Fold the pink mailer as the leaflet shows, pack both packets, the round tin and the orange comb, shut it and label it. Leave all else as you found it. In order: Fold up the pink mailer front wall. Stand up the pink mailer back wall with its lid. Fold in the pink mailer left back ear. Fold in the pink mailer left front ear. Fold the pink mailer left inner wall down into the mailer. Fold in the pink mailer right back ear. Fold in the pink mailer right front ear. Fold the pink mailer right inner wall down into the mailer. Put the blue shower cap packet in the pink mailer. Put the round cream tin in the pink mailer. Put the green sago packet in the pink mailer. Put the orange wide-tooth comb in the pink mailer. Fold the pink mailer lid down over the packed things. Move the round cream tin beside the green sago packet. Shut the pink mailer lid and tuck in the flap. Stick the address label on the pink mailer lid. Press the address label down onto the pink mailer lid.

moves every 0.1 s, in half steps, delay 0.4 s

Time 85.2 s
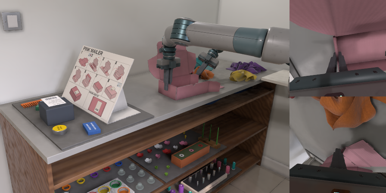C520 R582628673439571465577540450000e701564667 L533627613500600500584500555009e540537531

R509494465546484505500e509472504
R507494464546484503500e507470505
R503494467546484503500
R501494467545484501500
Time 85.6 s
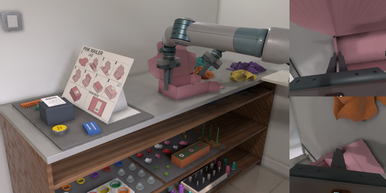C520 R585628668439576477578554470000e708561668 L533627613500600500584500554009e540537531

R498492464547484498500
R493492458546482494500
R488492453545482493500
R482492453543480491500
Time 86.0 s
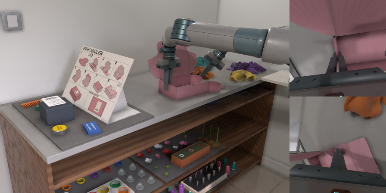C520 R586627663439579492579561492000e711557669 L533627613500600500584500554009e540537531

R469492451543480489500
R458492454540478485500
R440494457537476482500
R428496466532474477500
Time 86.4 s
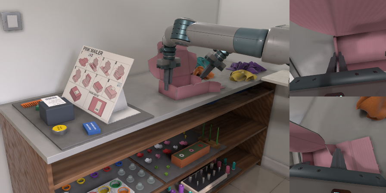C520 R585627657441581507580558515000e707555669 L533627613500600500584500554009e540537531

R416498487527470474500 L500498498500498500500
R415498506523470473500e372462474 L502498498
R437496511516478478500
R465496507
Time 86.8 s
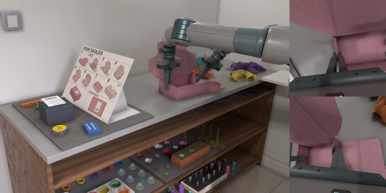C520 R578626651446583517581545536000e695554669 L533627613500600500584500554009e540537531

hold
hold
hold
hold
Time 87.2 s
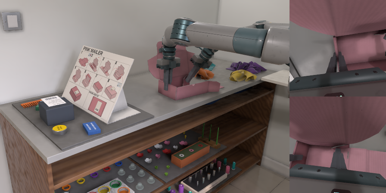C520 R565626651456587520580529553000e675549665 L533627614500600500583500555009e540537531

hold
hold
hold
L501498494
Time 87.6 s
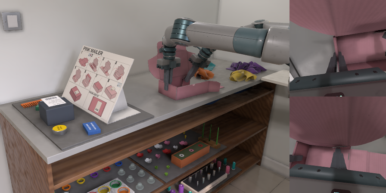C520 R565626651456588520580527554000e673548665 L533627614500600500583500555009e540537531

hold
hold
hold
hold
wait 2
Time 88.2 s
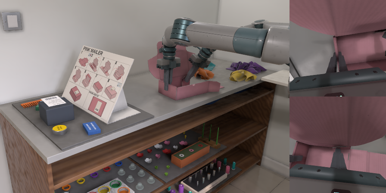C520 R565626651456588520580527554000e673548665 L533627613500600500583500555009e540537531

R504492497
R518460488497498496500
R538426476492496493500
R564416456490496492500
R590432440490496490500
R607458426489496488500
R617474422489494488500e560476512
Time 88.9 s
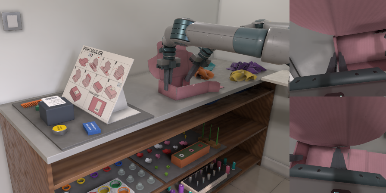C520 R566623651457588520580527554000e673547665 L533627613500600500583500555009e540537530

R620484418487494486500
R624488419487494486500
R626494420487494486500
R624504427489494486500
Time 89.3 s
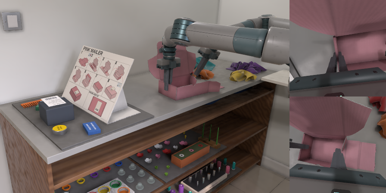C520 R579613642461591514580526554000e681540667 L533627613500600500584500555009e539537530

R600532440489496486500
R569566457489496486500e521534504
R527600474487496486500e492546500
R498614492487494488500
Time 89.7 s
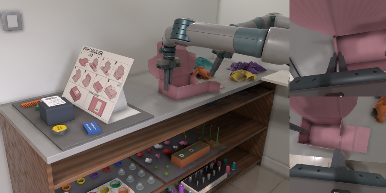C520 R599611629466594507580525555000e692538669 L533627613500600500584500555009e540537531

R485588526
R486550558
R480520582
R469508586
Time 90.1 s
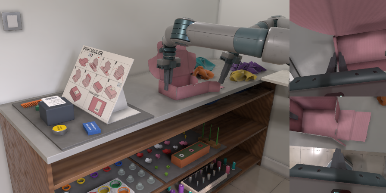C520 R609622623473596500580523555000e697542669 L533627613500600500584500555009e540537531

R447504577498500502500
R426504558
R410502531496500503500e431502492 L499498496
R405502504494500501500
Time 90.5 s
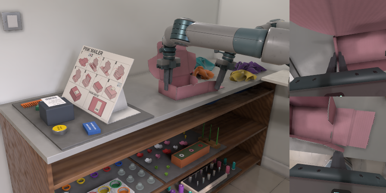C520 R606631632475597496580522556000e698547669 L533627613500600500584500555009e539537531

R408500472489500496500
R419498445484500491500
R442498420479500488500
R465498409479500488500
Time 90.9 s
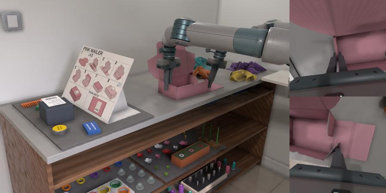C520 R595632641475597494579524556000e693548669 L533627613500600500583500556009e540537531

R485498428
R495498456
hold
hold
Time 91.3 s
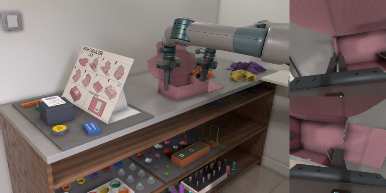C520 R582632633480597485581525554000e678549666 L533627613500600500584500555009e540537531

hold
R502492498
R496458501499500506500
R491416508499500513500
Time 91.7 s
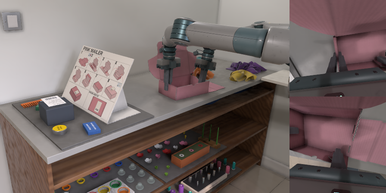C520 R581632626482597481581525552000e673550665 L533627613500600500584500554009e540537531

R489384517497500517500e535450513
R496376528498500519500
R517404552498500519500
R538436574498498519500
R559472594498498519500
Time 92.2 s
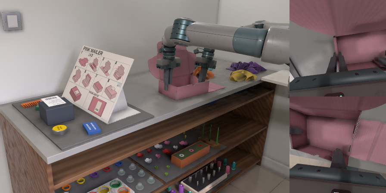C520 R580628627480596481581528552000e674548665 L533627613501600500584500554009e540537531

R570492600498500519500
R585502593498500519500
R597504582499500516500e635514502
R607504572499500516500
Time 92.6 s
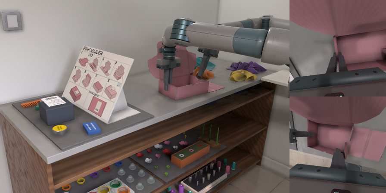C520 R582611634470593480577536552000e685542668 L533627613500600500584500555009e540537530

R612504566499500515500
R614506564499500515500
R611508562499500515500
R602528558499500515500 L497496495505500493500
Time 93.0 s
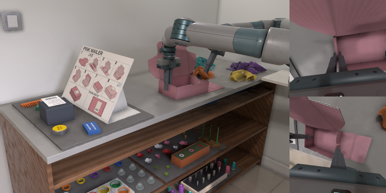C520 R594611649460589478573545552000e706545670 L533627613500600500584500555009e539537530

R586552549499498515500 L494496493509500486500
R554582532499498515500 L492494491514500481500
R523598514499500515500 L492494491516500478500
R504580501500500510500 L494496493513500483500
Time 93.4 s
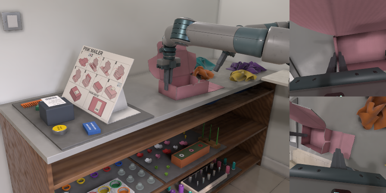C520 R612612660453585478569551552000e729547667 L533627613500600500584500555009e539537530

hold
hold
L502496498
hold
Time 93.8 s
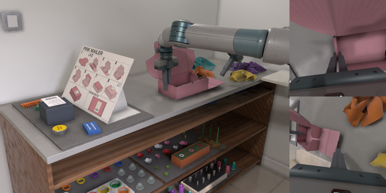C520 R623623667446581477563558552000e741551663 L532627612509599505583490554009e536539526

R499498496
hold
hold
R497498496
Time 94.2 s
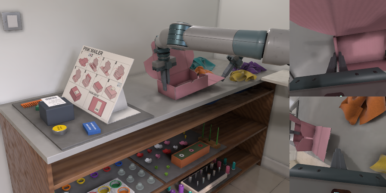C520 R623629667444579477562559552000e741553663 L532626612513599508583485554009e535540524

hold
hold
hold
R473500477498502500500e471498510
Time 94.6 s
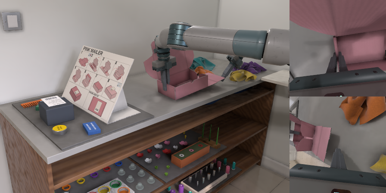C520 R623629667444579477562559552000e741553663 L532626612513599508583485554009e535540524

R449502460 L502496498500500500500
R449502460 L504498499495500507500
R466496474 L504500501491500514500
R476472485500500498500 L509502502488500519500
R472444485497500495500 L513500503488500521500
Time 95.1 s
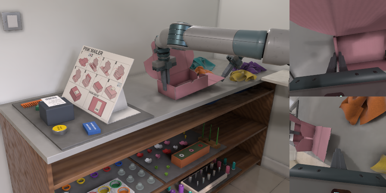C520 R622629666444579477562559551000e740553663 L532626612513599508583485554009e535540524

R457426478496500493500 L511498502491500514500
R445420473496500491500
R436424468496500491500
R429432464498500490500
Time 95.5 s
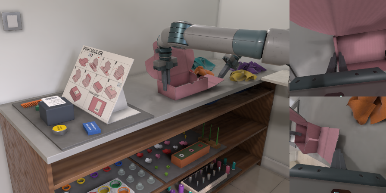C520 R615629662444579477563559550000e735553665 L532627612507600504583492555009e537539527

R426446458498502488500
R421460455499502484510e388478513
R419476454498502482500e377478509
R418492452500500482520e372480504
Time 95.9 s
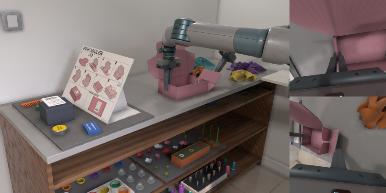C520 R608618659448581475566557549000e727550667 L533627613500600500583500556009e539537530

R432508459502500481500 L502498498
R448520466507500484519
R466532474507500486500
R473538479506500491506
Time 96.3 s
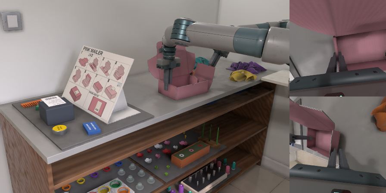C520 R595611652454585474570553548010e711546669 L533627613500600500583500556009e539537530

R480546484505500493500
R481548486505500495496
R483542485506500491500
R483534485511500485500
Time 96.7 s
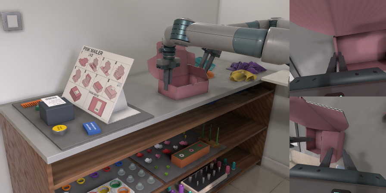C520 R586613647463589476575545549039e696544669 L533627613500600500583500555009e539537530

R485526487515500476500
R492522489520500469497
R497520495523500464500
R499522496523500464497
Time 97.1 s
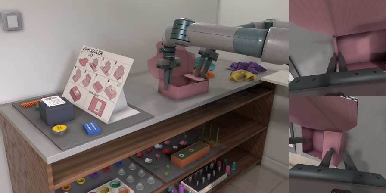C520 R582620645466591478576541550041e689546669 L533627613500600500583500555009e540537531

R502526498523500464500
R502526498524500466497
R504530499524502466500e406490461
R506530499524500466505e405494457
